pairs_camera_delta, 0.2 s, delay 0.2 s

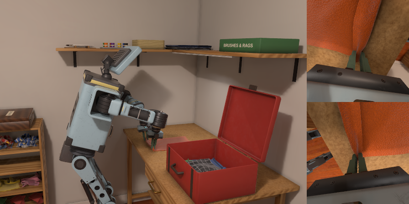R -2 334 1972, -15 98 16, 95 10 29, 6. L -61 302 2179, 12 97 23, -95 18 -24, 13. Base. Camera 767, 2 -98 -21

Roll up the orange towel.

R: position x=+1 y=-5 z=-1 rotation rx=-0.6 ry=-0.1 rz=+0.4 grip=+1 | L: position x=+0 y=-4 z=+0 rotation rx=-0.3 ry=-0.4 rz=+1.9 grip=-3
